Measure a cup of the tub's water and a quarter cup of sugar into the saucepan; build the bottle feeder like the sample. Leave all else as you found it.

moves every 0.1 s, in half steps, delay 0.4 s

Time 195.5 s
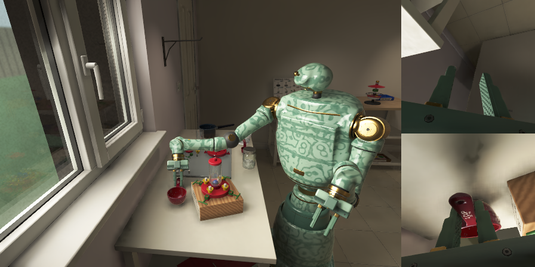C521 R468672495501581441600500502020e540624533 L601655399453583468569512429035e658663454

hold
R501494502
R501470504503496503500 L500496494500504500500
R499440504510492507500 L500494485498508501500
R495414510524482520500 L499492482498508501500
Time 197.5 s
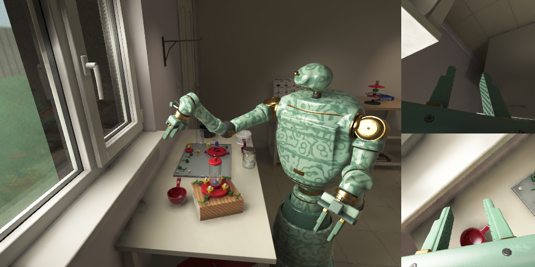C521 R458605507442580516546516587044e534609531 L600652391449582473559510420035e657661445

R491440498535468534500e497522526 L499492482498510501500
R499466484531470535500e501540531 L498492478498512501500
R507494467530464539500 L498492480498510501500
R514514454530458546500 L499492484498508501500
R520520446530456548500 L499494488498506501500
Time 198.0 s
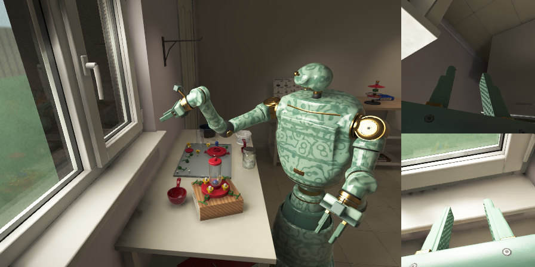C521 R454581509413547518512486598044e533609535 L599651388447581475554509416035e657660442

R526520445531456549500 L499494490498506501500
R527522442529456550500e522558577 L501494487498506501500
R527524442528454548500e517542580 L501494487498506501500
R528524444530454548500 L499494490498506501500
R532526443531454549500 L499494488498506501500
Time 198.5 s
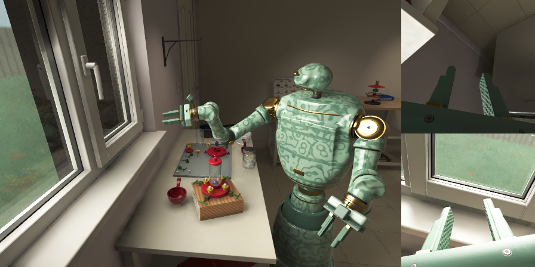C521 R456581500401512496491460591044e536627546 L599650384445581478547508412035e657657436

R534526443531454549500 L499494488498506501500
R534526445530454548500e493484554 L501494487498506501500
R533528447530454548500e486476539 L501494487500506500500
R535530446530454548500e493486512 L499494488500506500500
R536534444532454547500e499500482 L499496488498506501500
